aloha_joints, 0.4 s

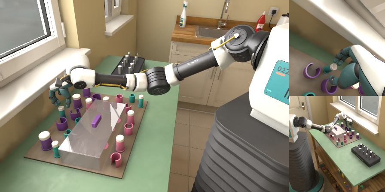R joints 36 40 65 10 -75 38, 522 -624 102, 0 1 -100, 59 -81 -1, 36, tips 15 21 124, 24 73 125, 6 73 125, -10 40 66, -22 39 60. Torso joints 378. Base. Camera 665 129 616, -52 -66 -55, -80 59 5
[0.627, 0.691, 1.133, 0.181, -1.307, 0.664, 0.38, 0.015, 0.021, 0.124, 0.024, 0.073, 0.125, 0.006, 0.073, 0.125, -0.010, 0.040, 0.066, -0.022, 0.039, 0.060, 0.378, 0.000, 0.000, 0.000]

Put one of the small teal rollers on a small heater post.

[0.712, 0.660, 0.975, 0.090, -1.247, 0.701, 0.38, 0.015, 0.021, 0.124, 0.024, 0.073, 0.125, 0.006, 0.072, 0.125, -0.010, 0.040, 0.066, -0.021, 0.039, 0.060, 0.378, 0.000, 0.000, 0.000]
